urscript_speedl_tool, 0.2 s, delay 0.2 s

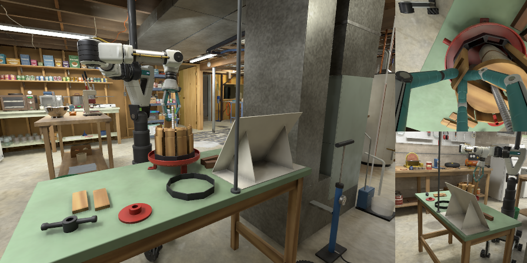R -151 113 990, -7 99 -15, 53 -9 -84, 3, tips 0 -11 198, 4 5 197, -4 5 197. Base. Camera 342, 0 18 98, 100 1 0

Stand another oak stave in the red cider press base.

speedl(in_tool([-0.039, 0.034, 0.034, 0.19, 0.21, -0.02]), a=5)
rq_move(233)
set_thumb([0.000, 0.000, 0.000])
set_index([-0.004, 0.009, 0.000])
set_middle([0.000, 0.000, 0.000])
set_base([0.000, 0.000, 0.00])
